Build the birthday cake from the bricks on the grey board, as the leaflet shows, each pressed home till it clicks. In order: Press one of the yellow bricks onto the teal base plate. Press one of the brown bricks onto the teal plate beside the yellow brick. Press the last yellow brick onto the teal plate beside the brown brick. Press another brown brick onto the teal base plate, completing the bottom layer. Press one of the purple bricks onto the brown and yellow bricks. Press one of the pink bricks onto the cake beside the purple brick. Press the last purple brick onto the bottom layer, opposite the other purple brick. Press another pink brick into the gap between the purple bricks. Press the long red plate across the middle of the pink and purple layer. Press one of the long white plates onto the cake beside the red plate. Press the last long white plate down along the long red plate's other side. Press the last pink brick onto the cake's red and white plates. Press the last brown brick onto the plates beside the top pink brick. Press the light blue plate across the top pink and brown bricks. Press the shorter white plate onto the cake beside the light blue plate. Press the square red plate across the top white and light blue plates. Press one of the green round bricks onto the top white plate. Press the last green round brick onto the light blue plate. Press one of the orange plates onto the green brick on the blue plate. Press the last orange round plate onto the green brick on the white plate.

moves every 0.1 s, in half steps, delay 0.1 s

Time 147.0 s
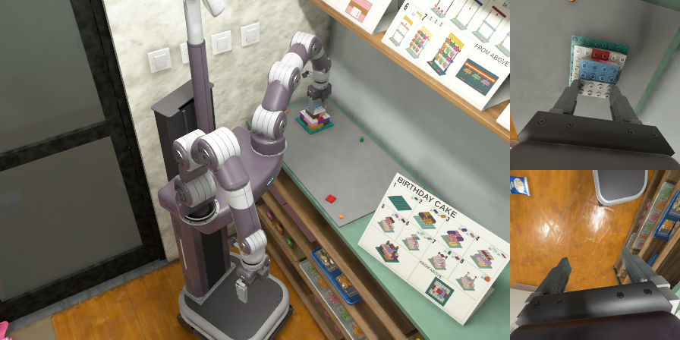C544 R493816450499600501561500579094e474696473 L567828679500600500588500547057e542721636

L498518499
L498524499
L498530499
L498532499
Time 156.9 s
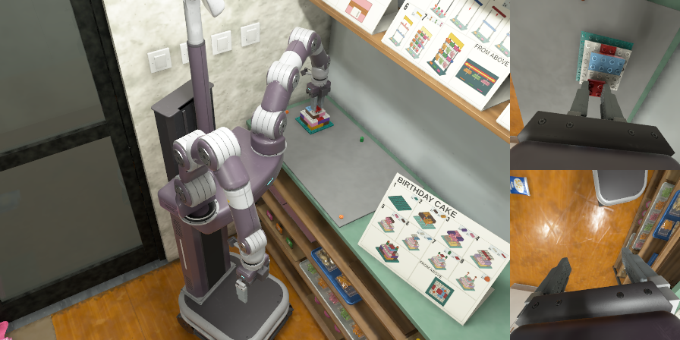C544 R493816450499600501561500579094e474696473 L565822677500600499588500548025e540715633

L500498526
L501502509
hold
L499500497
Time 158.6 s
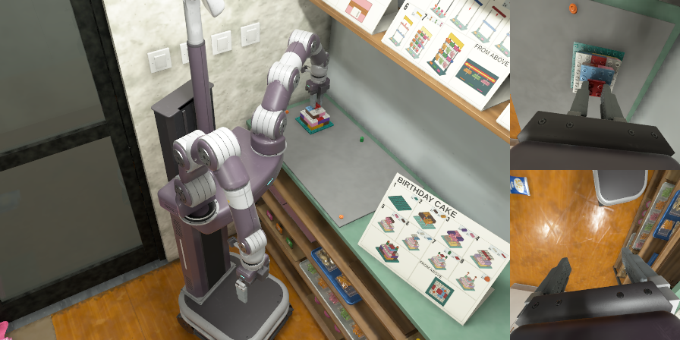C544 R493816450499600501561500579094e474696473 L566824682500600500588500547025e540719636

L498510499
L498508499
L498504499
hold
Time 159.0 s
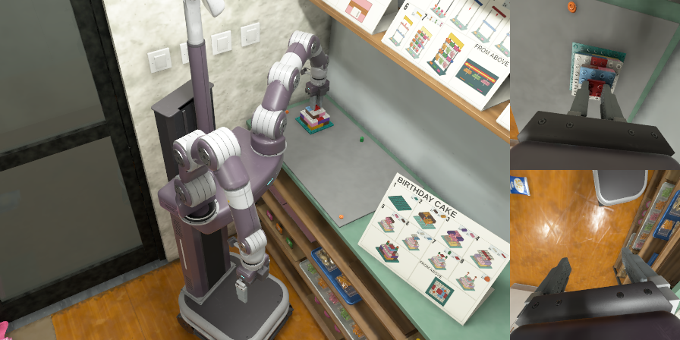C544 R493816450499600501561500579094e474696473 L565826682500600500588500547025e541721637

hold
L499500497
L498500499
hold
L498498504
L498500504
hold
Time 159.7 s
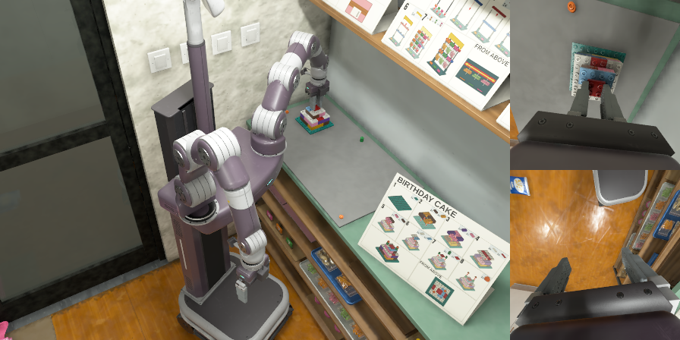C544 R493816450499600501561500579094e474696473 L565826682500600499588500547025e541721637

hold
L498502499
L499508497
L499512497
L498518499
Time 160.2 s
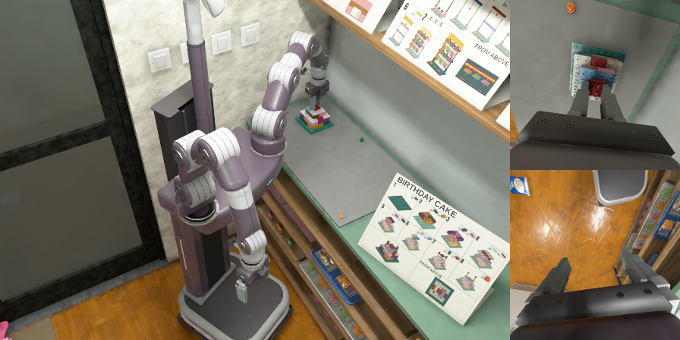C544 R493816450499600501561500579094e474696473 L565826682500600500588500547025e541722638

L498522499
hold
hold
hold
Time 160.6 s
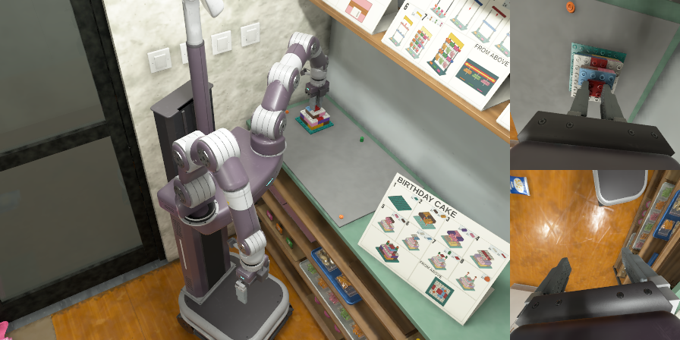C544 R493817450499600501561500579094e474696473 L565827682501600500588500547025e541723638

L498508499
L498500499500500500510
L498498499500500500509
hold
L499496497
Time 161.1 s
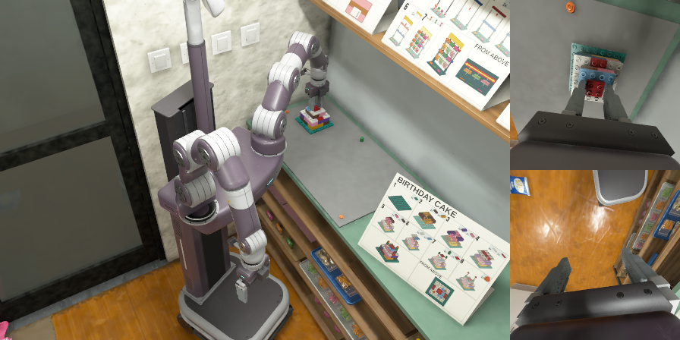C544 R493816450499600501561500579094e474696473 L565827682500600500588500547034e541722638

hold
hold
hold
L498482499
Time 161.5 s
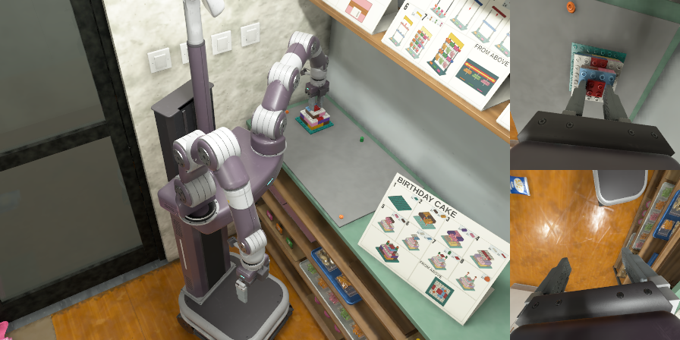C544 R493816450499600501561500579094e474696473 L565827682500600500588500547034e541722638

L502466496
L520468483
L544482467500502500497
L568502451
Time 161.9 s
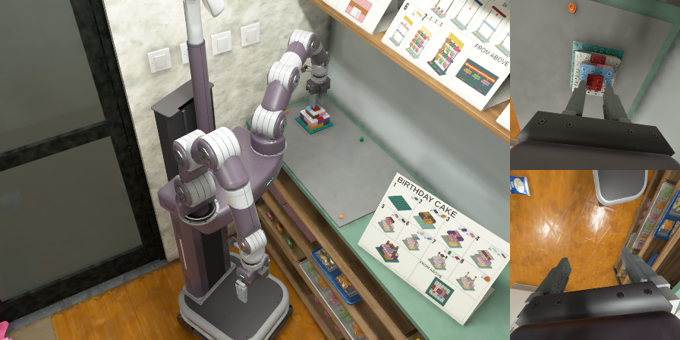C544 R493816450499600501561500579094e474696473 L567822681501600500588500547034e541719635

L587518437
L591526432500500500500
L592530430
L592530430
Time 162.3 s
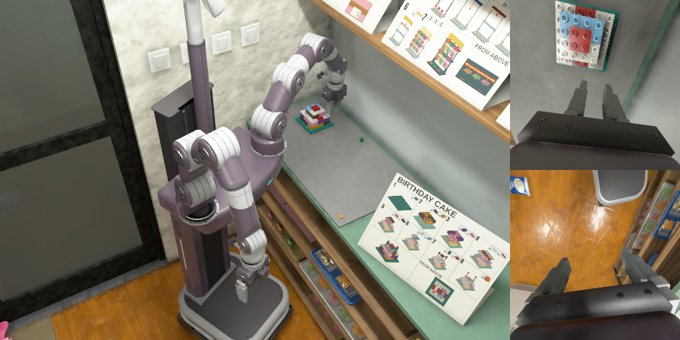C544 R493816450499600501561500579094e474696473 L584825669500600500588500547031e551720629

L592530430499502497500
L587530437
L575530445
L557530457
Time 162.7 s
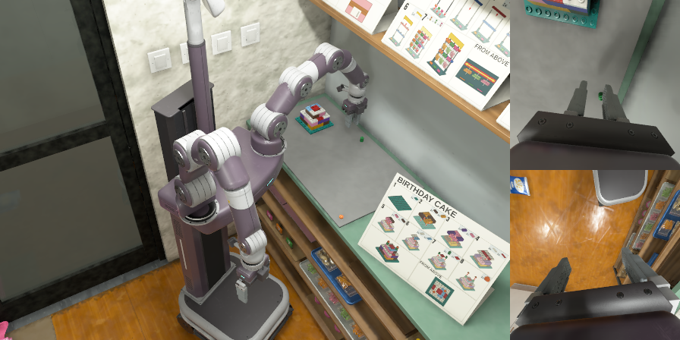C544 R493816450499600501561500579094e474696473 L604832655500600500589500546031e564727622

L538528471
L519520486
L503508497
L498502499
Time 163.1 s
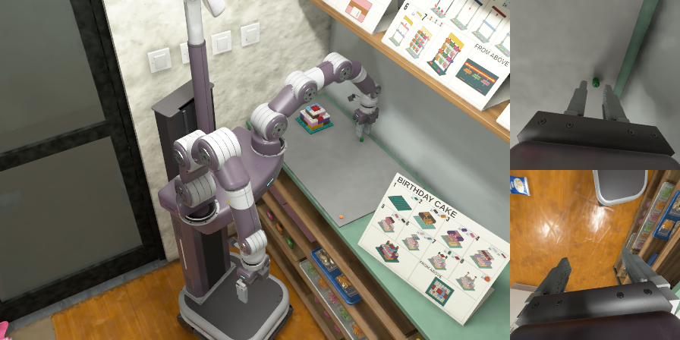C544 R493816450499600501561500579094e474696473 L613838648500600500589500546031e570734619

hold
hold
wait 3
L497496501
hold
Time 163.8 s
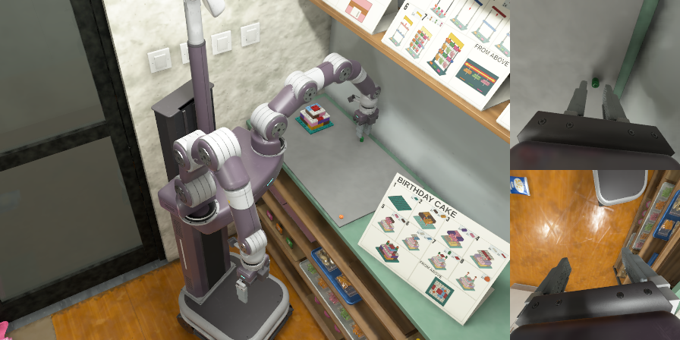C544 R493816450499600501561500579094e474696473 L613839648500600500589500546031e570734619

hold
hold
L498508499
L498516499
